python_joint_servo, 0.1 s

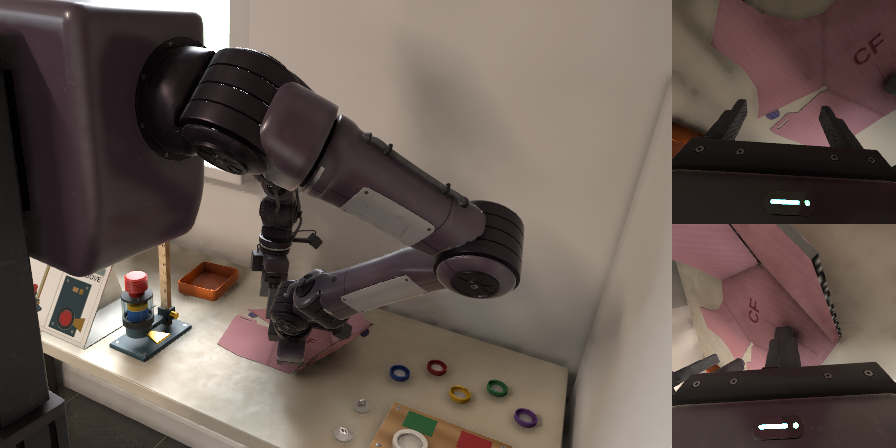R joints 49 52 -110 110 1 -41 -11, 395 -109 15, 50 27 -83, -74 -37 -56, 0. L joints 83 -1 -126 64 -58 12 -67, 477 14 41, -9 3 -100, -73 -69 5, 90. Torso joints 755. Base. Camera -348 -552 641, 83 42 -38, 48 -87 9
right.servo_j([0.861, 0.900, -1.911, 1.916, 0.018, -0.715, -0.189])
right.gripper.move(0.000)
left.servo_j([1.441, -0.019, -2.196, 1.114, -1.010, 0.213, -1.176])
left.gripper.move(0.090)
torso.move(0.755)
base.move(0.000, 0.000, 0.000)

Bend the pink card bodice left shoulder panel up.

right.servo_j([0.876, 0.930, -1.906, 1.941, -0.033, -0.711, -0.189])
left.servo_j([1.420, -0.022, -2.196, 1.099, -1.004, 0.203, -1.158])
